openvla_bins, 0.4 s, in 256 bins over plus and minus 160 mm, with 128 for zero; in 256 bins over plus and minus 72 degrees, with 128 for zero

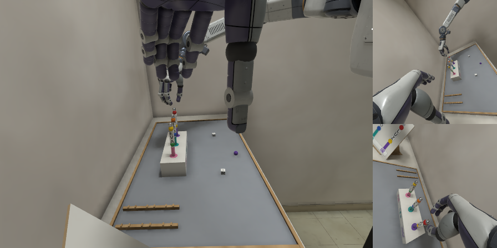R -48 -91 708, 6 92 39, -74 30 -60, 29, tips 15 25 125, 24 68 125, 6 70 125, -10 40 66, -21 39 59. L 19 -38 199, -4 80 60, 41 56 -72, 96, tips 15 12 123, 21 -106 124, 4 -106 125, -13 -107 122, -28 -104 102. Base. Camera 408, -7 -92 -39

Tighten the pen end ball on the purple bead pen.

128 128 128 128 128 128 50 129 131 127 127 126 128 128 126 128 128 128 128 128 128 128 128 128 128 128 128 128 255 128 128 128 128 128 128 128 128 128 128 128 128 128 128 128 128 128 128
